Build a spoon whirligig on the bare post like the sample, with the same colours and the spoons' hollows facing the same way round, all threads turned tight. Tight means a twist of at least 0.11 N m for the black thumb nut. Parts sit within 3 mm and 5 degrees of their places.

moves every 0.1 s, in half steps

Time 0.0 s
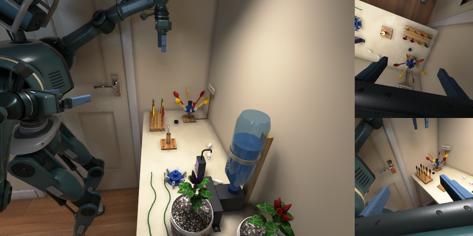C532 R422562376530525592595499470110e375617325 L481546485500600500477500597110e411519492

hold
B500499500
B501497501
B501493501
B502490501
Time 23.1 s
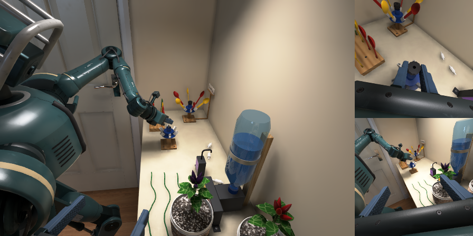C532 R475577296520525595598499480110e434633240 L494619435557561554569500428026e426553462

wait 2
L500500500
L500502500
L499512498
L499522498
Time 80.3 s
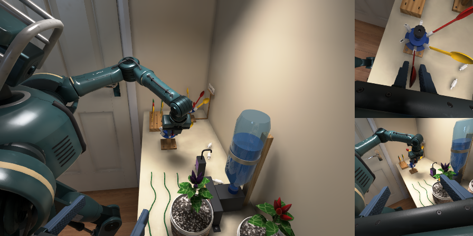C532 R475577296520525595598499480110e434633240 L498622413487588546598504520023e451558438

hold
hold
hold
hold
L504472486e504482486
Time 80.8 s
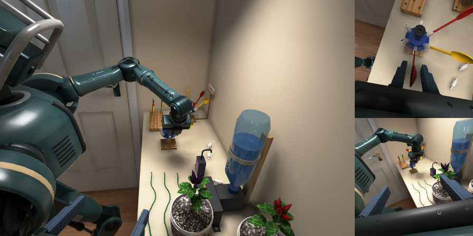C532 R475577296520525595598499480110e434633240 L498622413487588546598504520030e451558438

L506448479498500501506e500456479
L493450511489500497500e476458518
L475470552480502496500e448478567
L463492583476502497500e428500592
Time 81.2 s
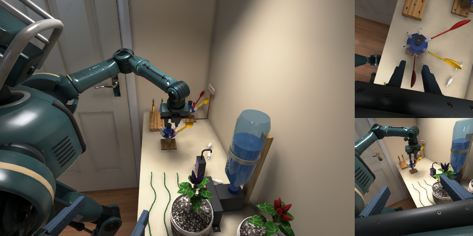C532 R475577296520525595598499480110e434633240 L495613418489592537598505519036e446551442

L460508592476502497500e418512593
L459514597475500495500e411520589
L457514597473500496500e406526580
L457514597474502498500e406530568
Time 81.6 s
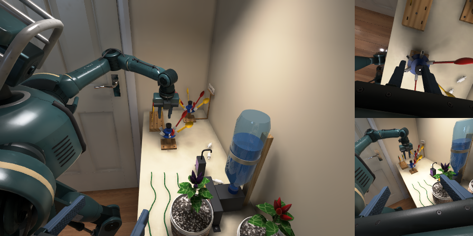C532 R475577296520525595598499480110e434633240 L487615437491597521598505517036e427555462

L459514595476502497500e412528553
L461512594475500495500e415524542
L459512595475500495500
L459512597476502497500
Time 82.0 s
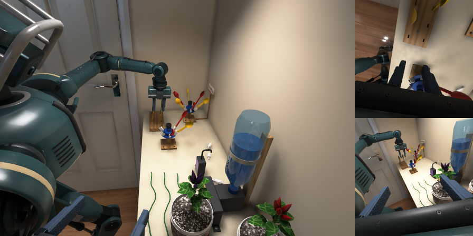C532 R475577296520525595598499480110e434633240 L477618461495600499599505515036e408561472

L459514597476502497500
L460516592475500495500
L461522582478500497500
L474542550487502498500
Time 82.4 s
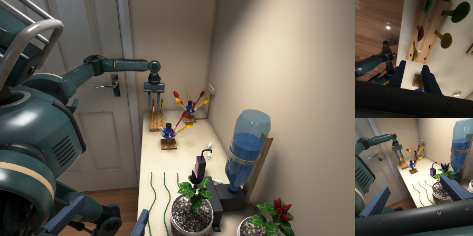C532 R475577296520525595598499480110e434633240 L469623480497598482599505514036e397567475

L488562516496502499500e494514502
L496564495e498510501
L499552490500500500500
L500530494
